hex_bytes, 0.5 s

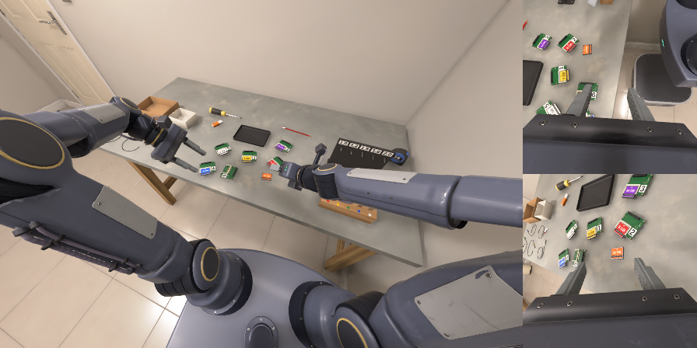R 78 491 374, -39 66 64, 86 52 -1, 76. L -210 437 378, 66 75 -4, -26 17 -95, 56. Camera 621, 0 80 59, 100 0 0

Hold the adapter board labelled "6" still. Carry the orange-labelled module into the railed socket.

78F7DF99166F84C8385D17CA6D196250E81CB6C931
